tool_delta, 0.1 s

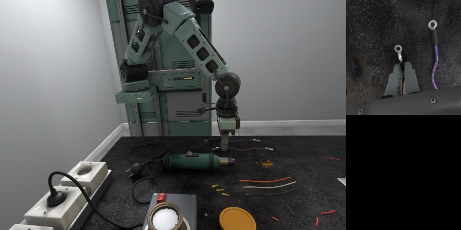R 158 345 564, -4 100 1, 14 0 99, 7. Camera 1238, -3 35 94, 100 8 0

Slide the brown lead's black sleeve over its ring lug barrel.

R500500500500499500494
